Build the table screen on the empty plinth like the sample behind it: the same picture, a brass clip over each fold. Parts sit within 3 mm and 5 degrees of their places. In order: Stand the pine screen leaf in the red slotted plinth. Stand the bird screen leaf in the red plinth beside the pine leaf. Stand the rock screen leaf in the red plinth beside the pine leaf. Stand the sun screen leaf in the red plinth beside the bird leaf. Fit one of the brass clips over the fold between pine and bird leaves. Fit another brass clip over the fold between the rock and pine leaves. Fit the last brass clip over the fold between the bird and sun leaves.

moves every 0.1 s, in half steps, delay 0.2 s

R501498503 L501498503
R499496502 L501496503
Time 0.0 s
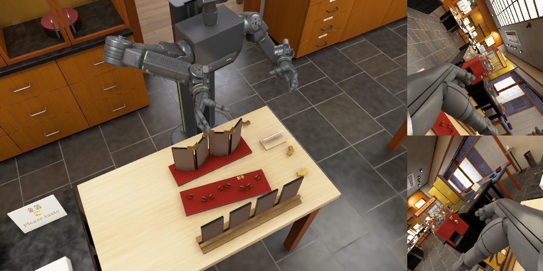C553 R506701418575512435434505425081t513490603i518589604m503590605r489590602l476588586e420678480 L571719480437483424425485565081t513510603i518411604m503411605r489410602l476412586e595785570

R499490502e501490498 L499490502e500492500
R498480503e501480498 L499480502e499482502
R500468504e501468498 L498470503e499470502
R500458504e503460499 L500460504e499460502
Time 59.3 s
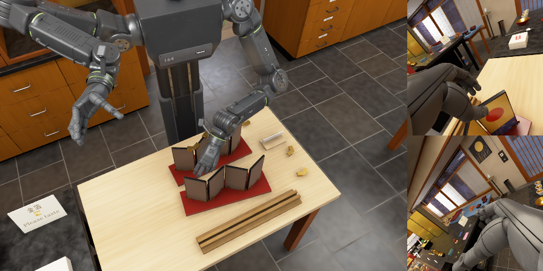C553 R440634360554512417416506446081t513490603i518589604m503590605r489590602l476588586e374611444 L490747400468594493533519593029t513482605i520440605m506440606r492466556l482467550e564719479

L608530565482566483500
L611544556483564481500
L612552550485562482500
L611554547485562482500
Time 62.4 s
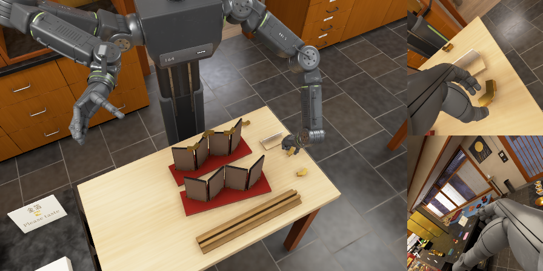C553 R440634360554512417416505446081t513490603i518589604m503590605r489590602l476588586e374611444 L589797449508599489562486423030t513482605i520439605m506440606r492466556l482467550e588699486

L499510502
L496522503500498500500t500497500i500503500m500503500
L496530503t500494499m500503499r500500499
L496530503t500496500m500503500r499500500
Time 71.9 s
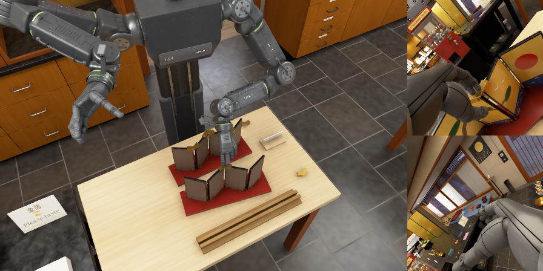C553 R440634360554512417416506446081t513490603i518589604m503590605r489590602l476588586e374611443 L512757413502598482486518597028t513481605i520440605m506440604r492466555l482467550e570718488

L503468502i500501501m499501502
L505446503503502499500t500501500i500499501m499500502e487512515
L517450514500504500500m500499500e493514537
L534470529497506498500
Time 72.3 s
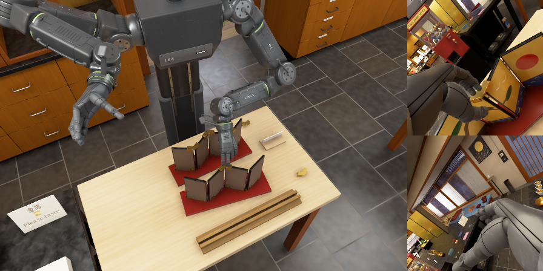C553 R440634359554512417416506446081t513490603i518589604m503590605r489590602l476588586e374611443 L513754413503599485486515598028t513481605i520441605m505441606r492466555l482467550e570718487

L560500545496510495500
L579524556495514493500
L591544570495518493500
L592554582496520491500
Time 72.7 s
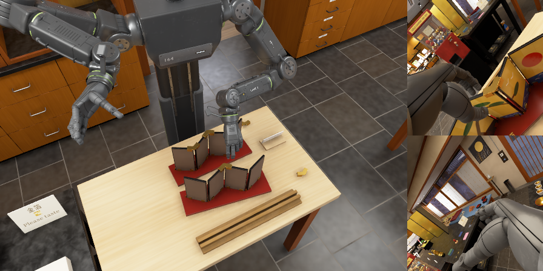C553 R439634360554512417416506446081t513490603i518589604m503590605r489590602l476588586e374611444 L519749418504599483491517598029t513482605i520440606m505440606r492466555l482467550e573718495

L585558594497520489500
L574558601499520490500
L566560606501520489500
L561560608502520488500e535426561
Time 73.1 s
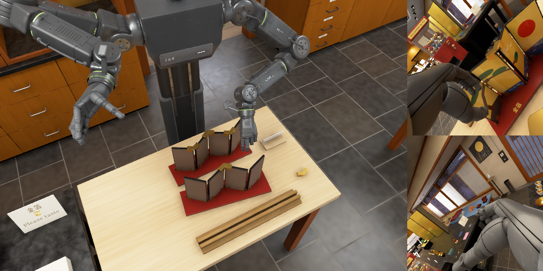C553 R440634360554512417416505446081t513490603i518589604m503590605r489590602l476588586e374611444 L535759432507598480503520598030t513482605i521440606m505439606r492466555l482467550e586706513

L557562610502518488500e527434550
L552562612504518489500
L540562617504520489500
L526560620505522487500
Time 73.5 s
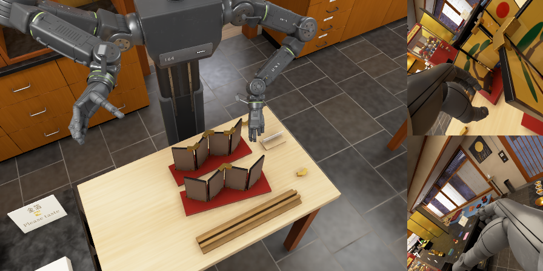C553 R440634360554512417416505446081t513490603i518589604m503590605r489590602l476588586e374611443 L546770451512597480516518597030t513482605i520440606m505439606r492466555l482467550e593693525

L504560624505522487500
L483556624504522489500
L460552620504520489500
L446548612506520490500
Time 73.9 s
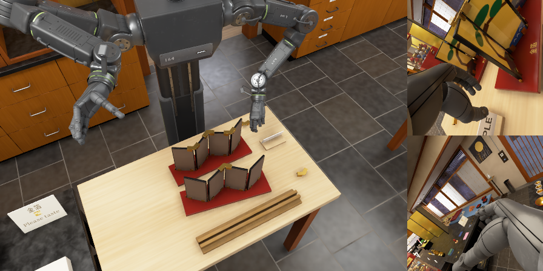C553 R440634360554512417416505446081t513490603i518589604m503590605r489590602l476588586e374611443 L550780472516597481530514594030t513482605i520440606m505439606r492466555l482467550e594687532

L444550595505516491500
L450554573503512495500
L468552544502508497500
L483544522
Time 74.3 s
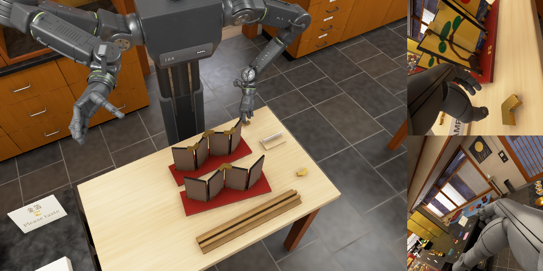C553 R440634360554512417416505446081t513490603i518589604m503590605r489590602l476588586e374611443 L541789491520596481541509591030t513482605i520440606m505439606r492466555l482467550e589691538

L493526508
L499512502
hold
hold
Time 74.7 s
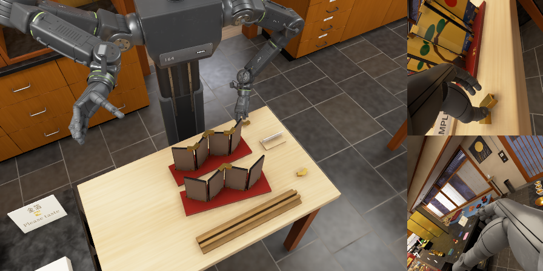C553 R440634360554512417416505446081t513490603i518589604m503590605r489590602l476588586e374611443 L538796495520596481544508590030t513482605i520440606m505439606r492466555l482467550e584697540

hold
L497512501
L497524501t500497500i499503500m500503500
L496532500t500495499i499505499m500503499l500500499
L497530501500502500500t500498500i500502500m500502500l501500500
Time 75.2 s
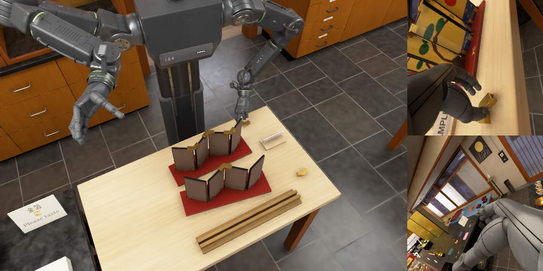C553 R440634360554512417416505446081t513490603i518589604m503590605r489590602l476588586e374611443 L538797495520596481544508590030t513482605i520440606m505439606r492466555l482467550e584698540

L497520501m500501500
Li500499500
hold
L500502500t500498500i500505500m500503500
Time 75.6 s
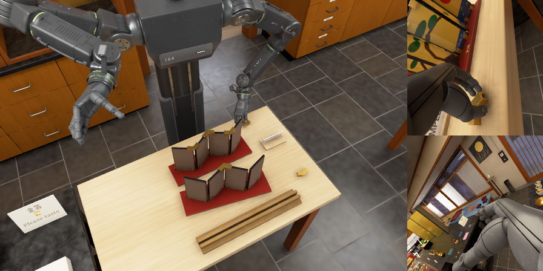C553 R440634360554512417416505446081t513490603i518589604m503590605r489590602l476588586e374611443 L537802495520596481544508589024t513479604i520443606m505442605r492466555l482467550e581702540

Lt501496500i500506500m500505500
Lm500505500
Lt501495500i500507500m500506500
Lt501495500i500506500m500506500
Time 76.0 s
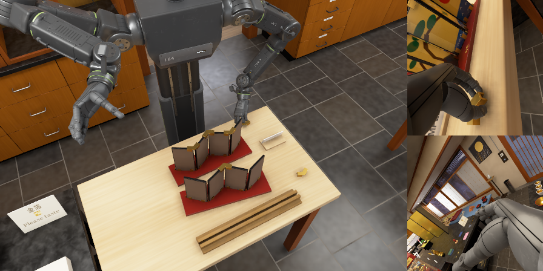C553 R440634360554512417416505446081t513490603i518589604m503590605r489590602l476588586e374611443 L537802495520596482544508589019t512478604i520447606m505446606r492466555l483467550e581702540

Lt501495500i500506500m500506500
Lt501496499i499504499m500502499
Lt501487496i499507497m500505497r500500498l500500499
Lt502478492i498510495m499508495l500500498
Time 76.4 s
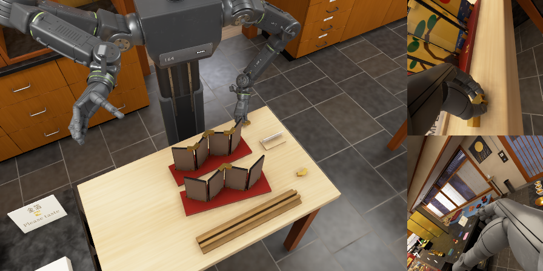C553 R440634360554512417416506446081t513490603i518589604m503590605r489590602l476588586e374611443 L537802494520596481544508589013t512476605i520451606m505450606r492466555l483467550e581702540

Lt503476491i498512495m499510495r500500497
L501500503i497513495m499511495l501500498
L501488503r500500498l501500498
L502470501r500500498
L505446491t502484495i499510497m500508497r500500498l500500498
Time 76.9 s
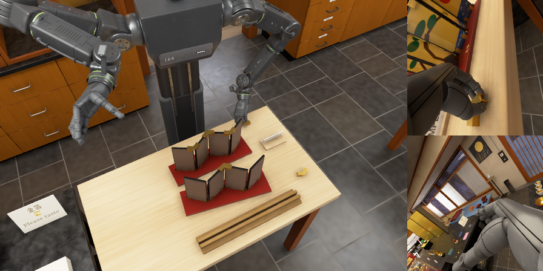C553 R440634360554512417416506446081t513490603i518589604m503590605r489590602l476588586e374611443 L537802494520596481544508589011t512474604i520451606m505450605r492466553l482467548e581702540

L510428478500498500500r500500498l500500498e539452488
L520414456500496500500t502483494m500508496r500500498
L528408433500494500500t502480493i497511496m499510495r500500498l500500498
L535406418500494500500t503478491i497512495m499511494r500499498
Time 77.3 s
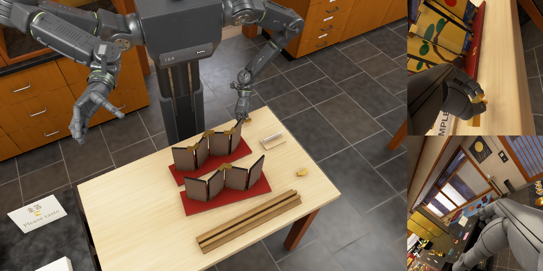C553 R440634360554512417416505446081t513490603i518589604m503590605r489590602l476588586e374611443 L538795493520596482544508589011t512475604i521451606m505450606r492466551l482467546e585696539

L536408412500494500500t503477491l500499499
L533410409500494500500l500499499
L528412406500494500500r500499499
L522416400500494500500
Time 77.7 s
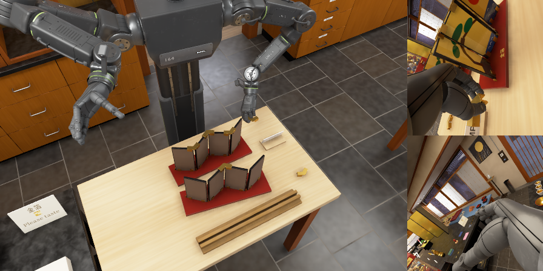C553 R440634360554512417416505446081t513490603i518589604m503590605r489590602l476588586e374611443 L543780482521596483541507591011t512475604i520452606m505451605r492466549l482467544e593686534

L513420395500492500500
L505428390500492500500
L496434385500492500500
L486444382500492500500r499499499l500499499
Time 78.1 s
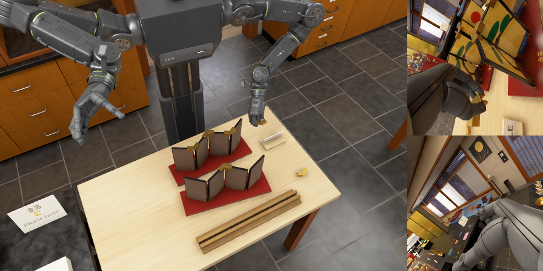C553 R440634360554512417416505446081t513490603i518589604m503590605r489590602l476588586e374611443 L549764462521596484537507593011t512475604i521452606m506451605r492465548l482466543e597680528

L477454379501492498500e484572427
L466464377501494498500
L459472378501494498500
L449482379500494500500
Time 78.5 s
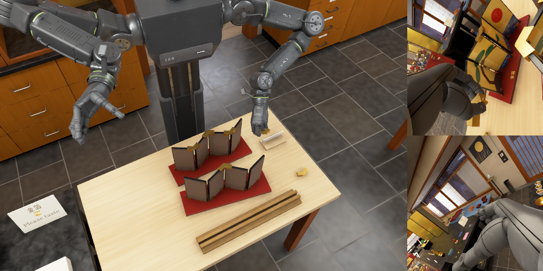C553 R440634360554512417416505446081t513490603i518589604m503590605r489590602l476588586e374611443 L548753441522596486532506595011t512475604i521452606m506451605r491464547l482465543e596688520

L444490383500492500500
L443498394
L445502409500494500500
L458506432
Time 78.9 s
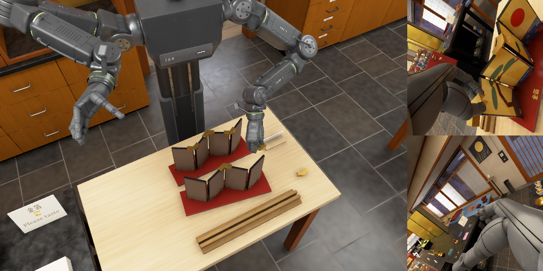C553 R440634360554512417416506446081t513490603i518589604m503590605r489590602l476588586e374611443 L540750419523596488528505596011t512475604i521452606m506451605r491464547l482465542e589703501

L468506455
L483504477498498499500
Lt504480493i498510496m499509496
Lt503483495i498508497m499507497
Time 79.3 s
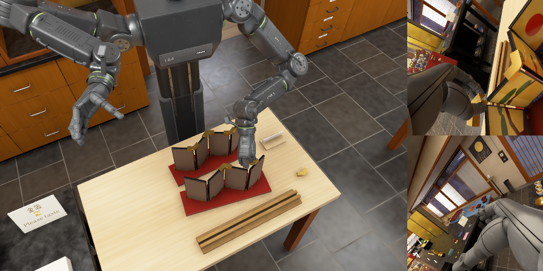C553 R440634359554512417416506446081t513490603i518589604m503590605r489590602l476588586e374611444 L532751405524597489526504596011t512475604i521452606m506451605r491464547l482465542e580710488

hold
hold
hold
hold
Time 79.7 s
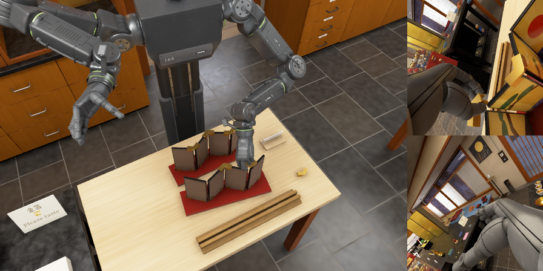C553 R440634360554512417416506446081t513490603i518589604m503590605r489590602l476588586e374611444 L531751404524596489525505597011t512475605i520451606m505451605r491464547l482465542e578711486

L499506502498498499500
L499512502497494498500
L497516501496492495500
L497516501496492495500
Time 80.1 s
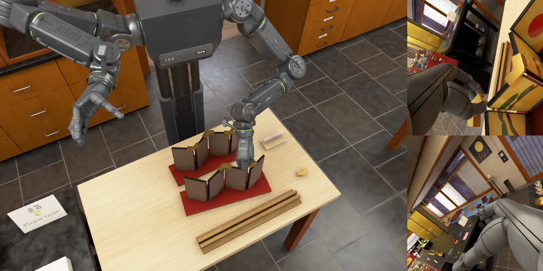C553 R440634360554512417416506446081t513490603i518589604m503590605r489590602l476588586e374611444 L531752404525596489525505597011t512475605i520451606m505451605r491464547l482465542e578711487

L497514501
L500514500
L500512500498500499500
L501510503t502487496i499507498m500505498
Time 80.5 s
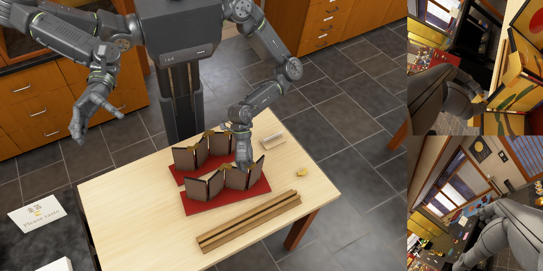C553 R440634360554512417416506446081t513490603i518589604m503590605r489590602l476588586e374611444 L531755403527595488521506598011t512475605i520451606m505451605r491464547l482465542e576713487

L501506503t500495499i500502499m500502499
Lt500501500i500499500m500499500
Lt500501500m500499500
Lt500502500i499498500m500498500
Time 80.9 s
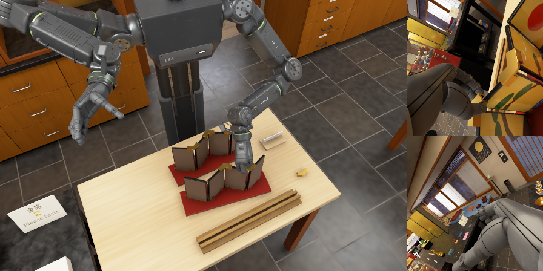C553 R440634360554512417416506446081t513490603i518589604m503590605r489590602l476588586e374611444 L531756403528595487521507598013t512476605i521451606m506450606r491464547l482465542e575714487

Lt500502500i500498500m500498500
Lt500505500i500493500m500494500r500501501l500500501
Lt500506500i500491500m500492500l501502502
Lt500503500r500502505l500501503
Lr500501504l501502505
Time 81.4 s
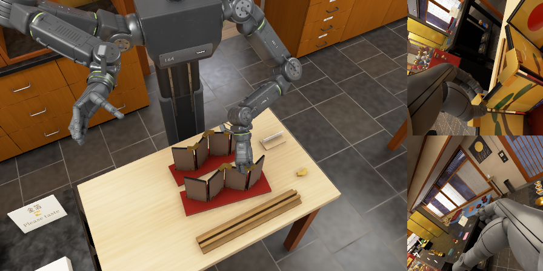C553 R440634360554512417416506446081t513490603i518589604m503590605r489590602l476588586e374611444 L531756403528595487521507598019t512479605i520448606m505447606r491464547l482465542e575714487

hold
Lr500500502
Lt500499500r500500502l500500502
hold
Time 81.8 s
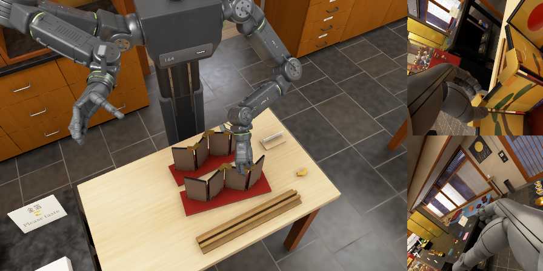C553 R440634360554512417416506446081t513490603i518589604m503590605r489590602l476588586e374611444 L531756403528595487521507598029t512482605i520440606m506440606r491466552l482467548e575714487

Lr500500502
Ll500500501
Lr500500502
hold
L499498502
L499488502
L501478503499498502500
L503472506497494505500
L507472508497490510500e511492504
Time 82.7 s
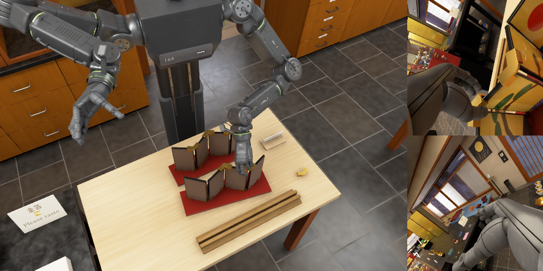C553 R440634360554512417416506446081t513490603i518589604m503590605r489590602l476588586e374611444 L531756403528595487521507598028t512481605i520440606m506440606r491466555l482467550e575714487

L511480513495482518500
L514486515493476524500
L517494519493472528500
L517498519493470528500
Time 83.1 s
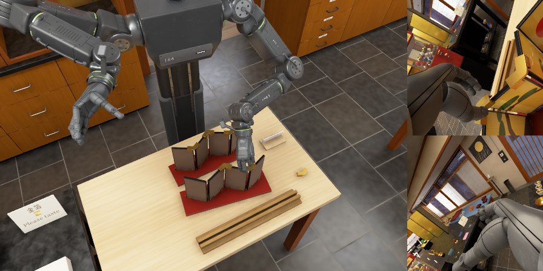C553 R440634360554512417416506446081t513490603i518589604m503590605r489590602l476588586e374611444 L531752404523596487515510598028t512481605i520440606m506440606r491466555l482467550e577713488

L517504519496470528500
L514508515497474526500
L512516511497482517500
L508520507498490508500
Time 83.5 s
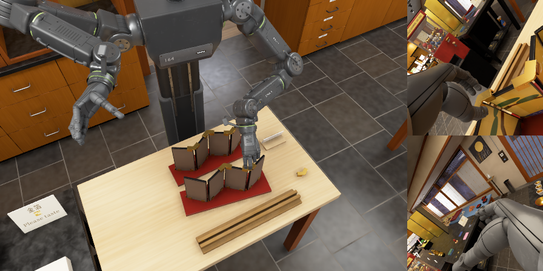C553 R440634360554512417416506446081t513490603i518589604m503590605r489590602l476588586e374611444 L534751407509599486495514599028t512481605i520440606m506440606r491466555l482467550e578714495

L503522504
L500520504
L500522504
L501524503i500501500
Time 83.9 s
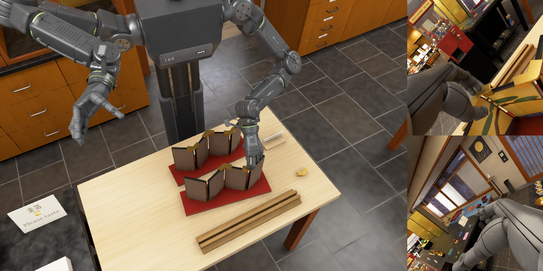C553 R440634360554512417416506446081t513490603i518589604m503590605r489590602l476588586e374611444 L535754408502599485486515598028t512481605i520440606m506440606r491466555l482467550e577715498

L503530504i500501499
L503530504
L501524503
hold
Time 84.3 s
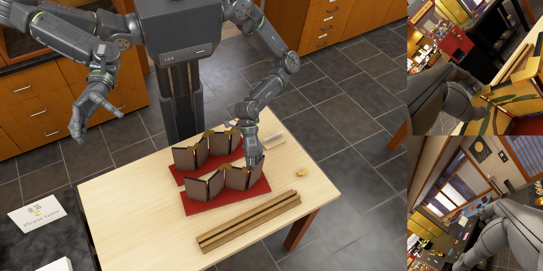C553 R440634360554512417416506446081t513490603i518589604m503590605r489590602l476588586e374611443 L535756408502599484486516598028t512481605i520440605m505440605r491466555l482467550e576716499

hold
L503522504506500501500i499500501
hold
Lm500500502
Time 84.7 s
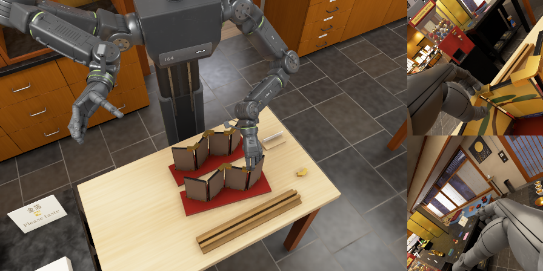C553 R440634360554512417416506446081t513490603i518589604m503590605r489590602l476588586e374611443 L535757408502598482486518597028t512481605i520440605m505440604r491466555l482467550e576716499

Li499501501
L503520504m500500502
L503508504
L503494504
L503470504m500500502e513486489
L503450506t500501500i501500500m500499502
L504446521i501499500m500499500
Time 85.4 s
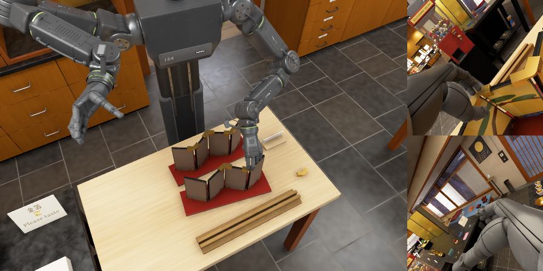C553 R440634360554512417416506446081t513490603i518589604m503590605r489590602l476588586e374611443 L535756409502599484486516598028t512481605i519440606m505440605r491466555l482467550e576716499

L509462542499502502500m500500499
L518492565496504503500
L528518585496504503500m500500499
L544540594496504503500
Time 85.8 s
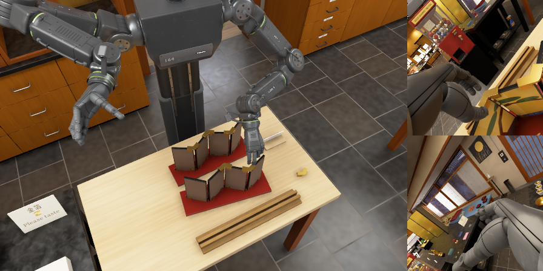C553 R440634359554512417416506446081t513490603i518589604m503590605r489590602l476588586e374611444 L536749411502599485486515598030t512482605i520440606m505439606r491466555l482467550e580713500

L558554592497504505500
L577564580497506505500
L588570564500506504500
L597572539503506504500
